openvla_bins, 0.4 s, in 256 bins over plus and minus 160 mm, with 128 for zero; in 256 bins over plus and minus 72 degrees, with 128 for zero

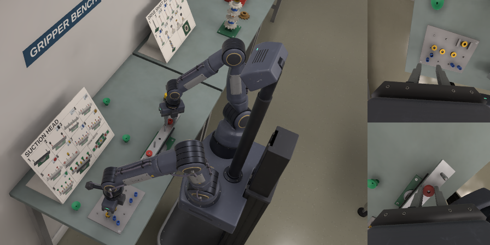R -66 -8 1889, -11 62 78, 94 -19 29, 29. L -276 337 1545, -11 62 77, 25 -73 63, 37. Base. Camera 1571, 12 -62 -77

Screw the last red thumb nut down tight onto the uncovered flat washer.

128 128 128 118 179 193 44 128 128 128 128 128 128 87 128 128 128
